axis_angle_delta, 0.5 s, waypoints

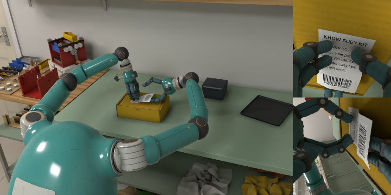R 607 -47 130, -16 91 -38, 7 -37 -93, 66, tips 0 -42 146, 12 41 147, -12 41 147. L 605 27 94, -3 -29 -96, 98 19 -9, 25, tips 0 21 145, 12 -21 146, -12 -21 147. Base. Camera -698 -751 942, 76 42 -49, 45 -89 -7

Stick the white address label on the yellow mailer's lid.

right position: 0.1 -0.1 -0.1; rotation: 0.70 0.71 0.03 0.1; gripper: 6.6; thumb: 0.0 0.0 0.0; middle: 0.0 0.0 -0.1
left position: 0.3 -3.4 -0.9; rotation: 0.02 0.96 -0.30 1.0; gripper: 3.1; thumb: 0.0 0.6 0.3; index: 0.0 0.0 0.0; middle: 0.0 0.0 0.0
base: 0.0 0.0 0.0
